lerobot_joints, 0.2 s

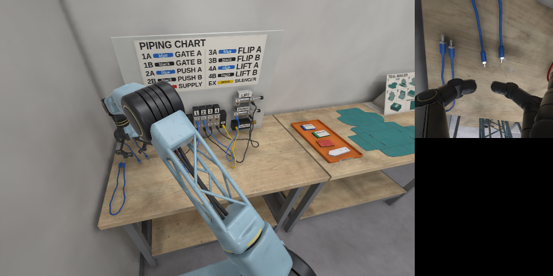R joints -31 49 -6 68 4 74 104, 757 357 88, -16 -9 -98, 20 -98 6, 25, tips 0 -25 158, 30 125 157, 0 23 160, -30 125 157. Torso joints 469. Base. Head -16 40. Camera 22 180 750, 74 -21 -64, -28 -96 0
{"j1.pos": -30.6, "j2.pos": 48.5, "j3.pos": -5.9, "j4.pos": 68.2, "j5.pos": 3.9, "j6.pos": 74.0, "j7.pos": 103.6, "grip.pos": 17, "thumb_x.pos": 0.0, "thumb_y.pos": -25.4, "thumb_z.pos": 158.1, "index_x.pos": 30.3, "index_y.pos": 125.0, "index_z.pos": 156.6, "middle_x.pos": 0.0, "middle_y.pos": 23.2, "middle_z.pos": 160.2, "ring_x.pos": -30.3, "ring_y.pos": 124.6, "ring_z.pos": 157.0, "t1.pos": 468.9, "forward.pos": 0.0, "left.pos": 0.0, "turn_left.pos": 0.0, "pan.pos": -16.1, "tilt.pos": 40.0}

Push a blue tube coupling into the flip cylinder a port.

{"j1.pos": -30.7, "j2.pos": 50.4, "j3.pos": -5.9, "j4.pos": 65.7, "j5.pos": 3.1, "j6.pos": 75.8, "j7.pos": 102.6, "grip.pos": 17, "thumb_x.pos": 0.0, "thumb_y.pos": -25.3, "thumb_z.pos": 158.1, "index_x.pos": 30.3, "index_y.pos": 124.9, "index_z.pos": 156.7, "middle_x.pos": 0.0, "middle_y.pos": 23.4, "middle_z.pos": 160.5, "ring_x.pos": -30.3, "ring_y.pos": 125.0, "ring_z.pos": 157.3, "t1.pos": 468.9, "forward.pos": 0.1, "left.pos": 0.0, "turn_left.pos": 0.0, "pan.pos": -16.1, "tilt.pos": 40.0}
